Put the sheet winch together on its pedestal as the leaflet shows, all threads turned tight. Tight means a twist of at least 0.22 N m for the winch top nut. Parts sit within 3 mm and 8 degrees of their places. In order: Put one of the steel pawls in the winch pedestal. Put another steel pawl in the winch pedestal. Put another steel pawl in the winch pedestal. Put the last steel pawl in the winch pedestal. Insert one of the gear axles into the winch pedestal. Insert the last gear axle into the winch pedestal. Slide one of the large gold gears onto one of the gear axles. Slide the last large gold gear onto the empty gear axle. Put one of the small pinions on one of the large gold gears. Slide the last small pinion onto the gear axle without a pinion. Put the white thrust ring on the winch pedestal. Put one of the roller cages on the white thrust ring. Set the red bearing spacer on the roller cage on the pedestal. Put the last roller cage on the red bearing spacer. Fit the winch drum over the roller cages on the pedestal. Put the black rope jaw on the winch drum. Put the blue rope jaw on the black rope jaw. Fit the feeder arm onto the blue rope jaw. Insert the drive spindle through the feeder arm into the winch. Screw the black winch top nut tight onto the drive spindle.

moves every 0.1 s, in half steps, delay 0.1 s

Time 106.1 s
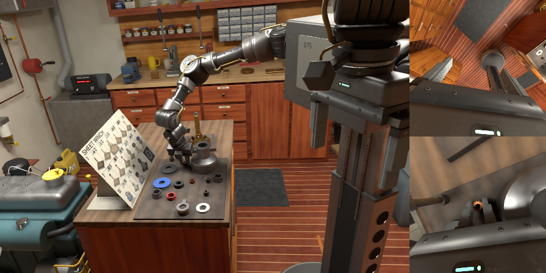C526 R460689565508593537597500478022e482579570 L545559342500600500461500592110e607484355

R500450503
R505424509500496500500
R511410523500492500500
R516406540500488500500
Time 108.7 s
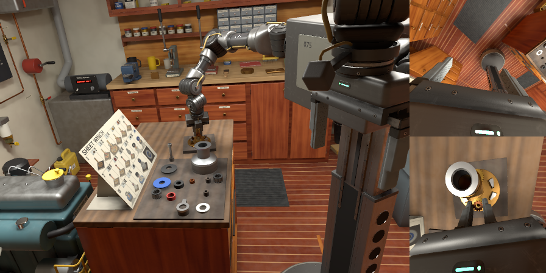C526 R476672607494593537599500516022e507562612 L545559342500600500461500592110e607484355

R500510500
R500510500
R500510500
R500510500
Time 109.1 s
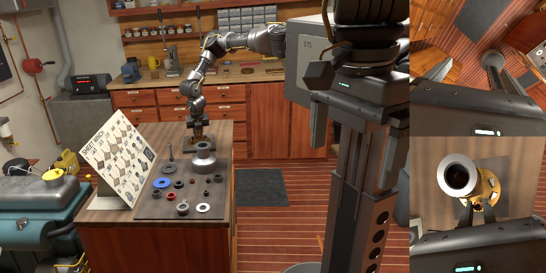C526 R476675607494593537599500516022e507563611 L545559342500600500461500592110e607484355

R500510500
R500510500
R500510500
R500510500
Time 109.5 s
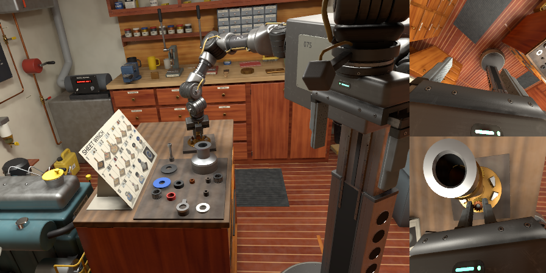C526 R476677607494593537599500516022e506564610 L545559342500600500461500592110e607484355

R501510499
R501508499
hold
hold
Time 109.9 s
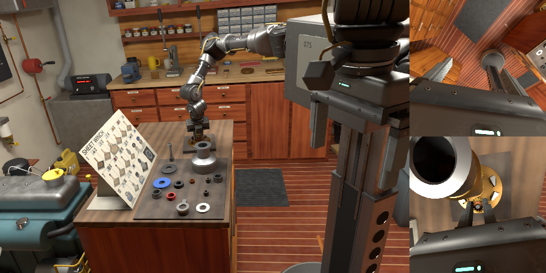C526 R476679607494593537599500516022e505565609 L545559342500600500461500592110e607484355

R500500500
hold
hold
hold
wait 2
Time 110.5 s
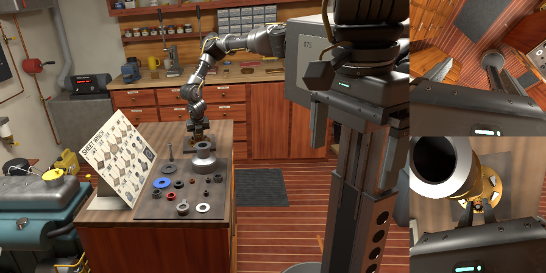C526 R476679607494593537599500516022e505565609 L545559342500600500461500592110e607484355

hold
hold
R500500500500500500510
R500500500500500500508
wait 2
R500496500
